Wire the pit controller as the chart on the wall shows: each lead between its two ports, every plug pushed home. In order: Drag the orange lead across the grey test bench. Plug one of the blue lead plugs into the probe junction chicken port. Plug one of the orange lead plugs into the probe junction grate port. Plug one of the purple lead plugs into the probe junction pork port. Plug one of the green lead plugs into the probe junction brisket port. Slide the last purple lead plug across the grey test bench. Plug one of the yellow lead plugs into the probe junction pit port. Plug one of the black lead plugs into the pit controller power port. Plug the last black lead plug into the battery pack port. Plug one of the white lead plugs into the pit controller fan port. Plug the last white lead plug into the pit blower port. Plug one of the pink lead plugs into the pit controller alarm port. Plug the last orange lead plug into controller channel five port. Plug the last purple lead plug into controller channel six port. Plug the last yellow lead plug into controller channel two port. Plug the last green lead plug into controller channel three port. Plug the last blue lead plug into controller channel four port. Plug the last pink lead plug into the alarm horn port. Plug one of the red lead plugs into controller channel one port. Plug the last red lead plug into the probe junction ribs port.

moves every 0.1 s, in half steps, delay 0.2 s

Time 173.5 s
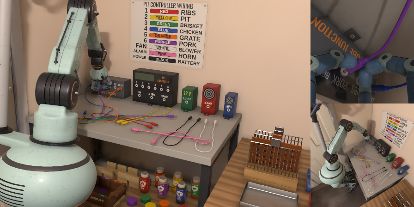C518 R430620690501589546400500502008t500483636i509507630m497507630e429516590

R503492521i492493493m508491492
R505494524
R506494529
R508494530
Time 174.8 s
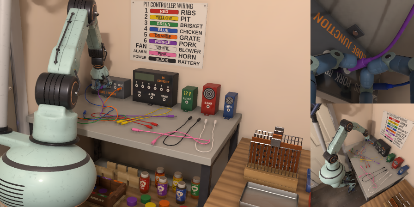C518 R431620692501588547400499502010t500483637i512509629m498508628e430516591

R500486521
R503490524
R504492526
R503494521m505497497
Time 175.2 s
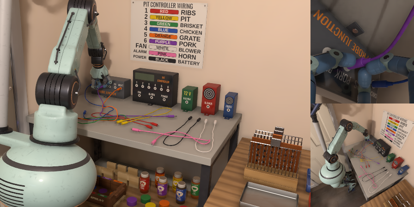C518 R430619692501588547400499502009t500482638i510508629m497505629e429516591

R501494523
R501494523m499501502
hold
hold
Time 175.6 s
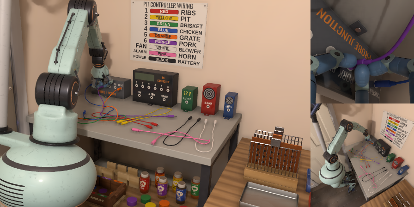C518 R431619693501588547400500502007t500483637i509511628m503498623e430517591

R499494517t500509494i495494498m500500501
R496496511t500499500i499500500m500500499
R494496505t500498500i502501500m498501500
R493496501t500496499i503502500m496502500
R493498495t500492498i509504502m486508504
R495500494t500495497i508502503m484509507
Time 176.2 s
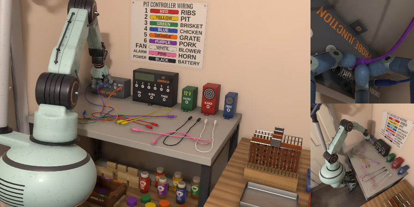C518 R431618693501588548400500502008t500481638i509511628m502498623e429516591

R498500494t500499496i505499503m486509507
Rt500503497i502497502m491506505
Rm495504503
Rt500502499i500499501m497502502
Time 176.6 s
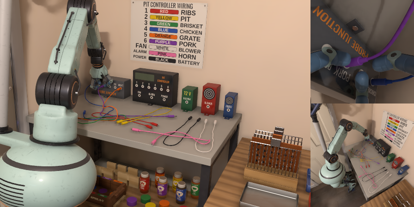C518 R430618692501587548400500501025t500475635i518513631m488507629e429515590

R497496497
R491476481t500501500
R485458458
R472460429497496500500m499500500
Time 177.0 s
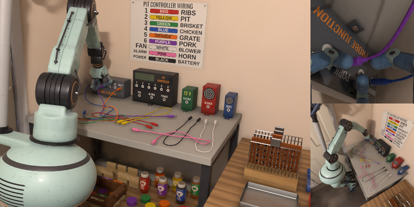C518 R430618692501588548400500501026t500478633i518511632m483510632e429515590

R464474410494488500500
R462490401486476499500
R463504400476466497500
R464514401470460497500
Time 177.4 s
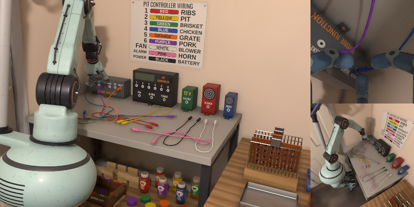C518 R424610678499588547400500497026t500479633i518511632m482510632e428504578

R462520401468456493500
R461524404468456491500
R462528401468456488500
R463532402470456487500
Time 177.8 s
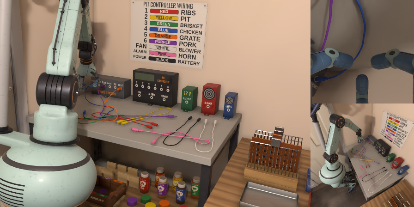C518 R416613655492595529405501469026t500479633i518511632m482510632e427499570

R463536402474456485500
R461538404481462487500
R464540407488470492500
R471538421492482497500
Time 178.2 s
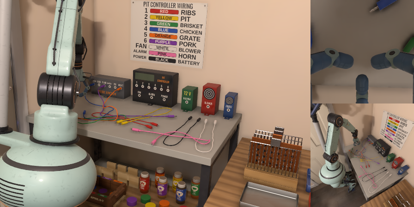C518 R408620633497600506420501440026t500479633i518511632m482510632e423498568

R479532442497492500500
R489518469
R495506488
hold
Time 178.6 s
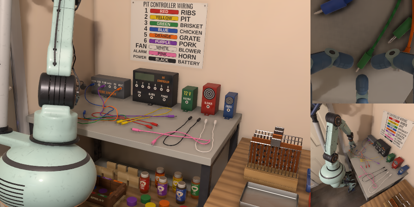C518 R402628616500600501430500429026t500479633i518511632m482510632e420497566

hold
R501514502
R501528502
R498526501
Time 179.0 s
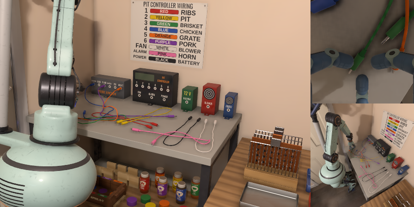C518 R401628615500600500430500429026t500479633i518511632m482510632e420497566

R498518501
R500510500
hold
Ri501500500
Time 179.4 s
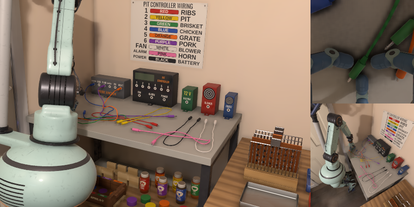C518 R401634615500600500430500429026t500479633i518511632m482510632e419499570

hold
Rt500505500i496497500m504498500
hold
hold
Rt500504500i496498500m504498500
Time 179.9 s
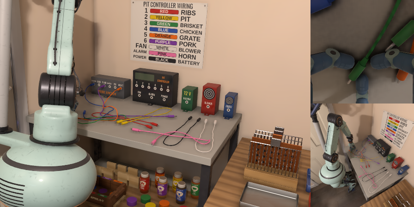C518 R401634615500600500430500429022t500481632i517510632m483510632e419499570

Ri496498500m504498500
Rt500498500i496498500m499500500
Rt500501499i498498498m502498498
Rt500506496i494496494m507495494
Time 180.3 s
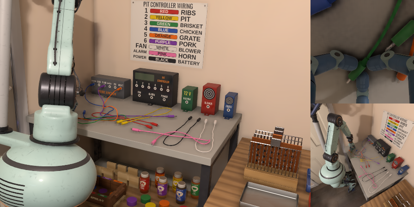C518 R401634615500600500430500429015t500485633i512508633m487508633e419499570

Rt500510494i490493491m513492491
Rt500510494i490493492
Rt500511494m509492494
Rt500509495i494494496m504493497
